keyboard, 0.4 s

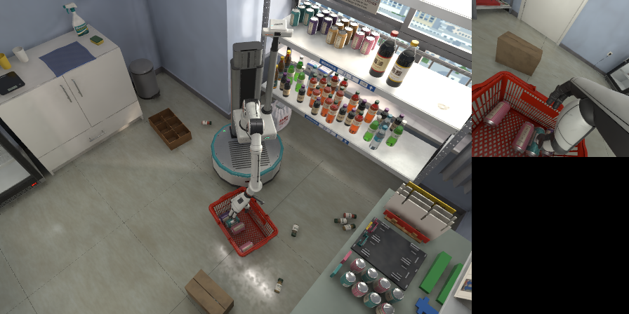R 43 2010 949, 2 100 -2, -85 1 -52, 78, tips 21 17 176, 34 116 178, 9 116 178, -14 57 94, -30 56 85. Base. Camera 2333, 0 81 59, 100 -1 0

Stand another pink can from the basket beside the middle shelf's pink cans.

> a1 f7 w7 k1 e8 l1
